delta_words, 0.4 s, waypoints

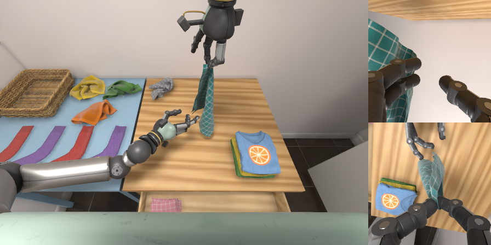R 79 261 394, 0 100 0, -31 0 95, 0, tips 0 1 139, 23 90 139, 0 15 148, -23 89 139. L -7 495 392, 61 14 78, -79 0 61, 24, tips 0 21 145, 23 -19 146, 0 -20 146, -23 -66 147. Base. Head 0 54. Camera 1447, 0 82 58, 100 0 0

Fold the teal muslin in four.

R right 0t500502499i500500500m500495498r500500500 L right 2 down 3 away 5 tipaway 1 cw 11 tipright 1 open 1t500501500i500500500m500500500r500501500 B500500500 E500500
